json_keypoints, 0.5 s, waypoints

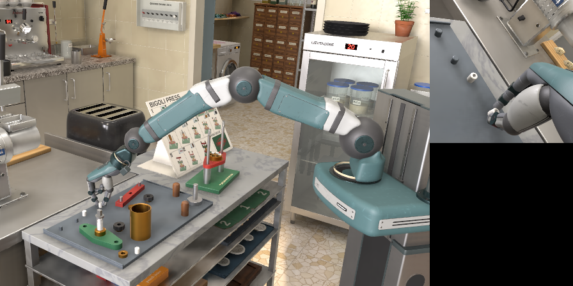R 739 -283 30, 0 0 -100, 91 -41 0, 0, tips 15 36 124, 16 57 126, 7 44 69. Base. Camera 754 992 670, -26 -91 -33, -96 26 6
{"arm": {"points": [739.4, -283.6, 150.1, 730.2, -279.3, 30.1, 748.5, -287.5, 30.1], "thumb": [15.0, 35.8, 124.1], "index": [15.9, 57.1, 125.5], "middle": [6.7, 43.9, 69.3]}, "base": [0.0, 0.0, 0.000]}

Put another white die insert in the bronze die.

{"arm": {"points": [736.6, -284.8, 171.4, 727.4, -280.5, 51.4, 745.7, -288.6, 51.4], "thumb": [16.0, 48.6, 120.1], "index": [18.0, 43.9, 120.4], "middle": [6.8, 44.0, 64.2]}, "base": [0.1, 0.0, 0.000]}
